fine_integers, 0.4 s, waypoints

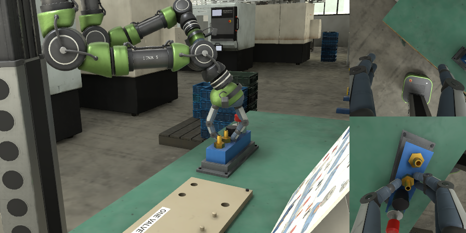R 516 -162 79, -1 0 -100, -99 12 1, 25, tips 0 -21 144, 12 20 146, -12 22 147. L 506 236 219, 37 7 -93, 8 -100 -4, 126, tips 0 75 145, 12 -74 147, -12 -74 147. Base. Camera 376 -1107 397, 0 97 -26, 100 -1 -3
51627,-16228,7938,20840,-23412,-101,2530,0,-2135,14384,1151,2005,14581,-1151,2203,14655,50629,23614,21920,-30257,-1139,-5863,12610,0,7518,14543,1152,-7408,14653,-1151,-7409,14653,0,0,0

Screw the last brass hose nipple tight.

51806,-16287,7927,22042,-22388,-1,2868,0,-2285,14435,1152,2204,14581,-1151,2262,14654,50651,23614,21913,-30248,-1136,-5857,12610,0,7520,14542,1151,-7410,14652,-1151,-7410,14652,-6,0,-2
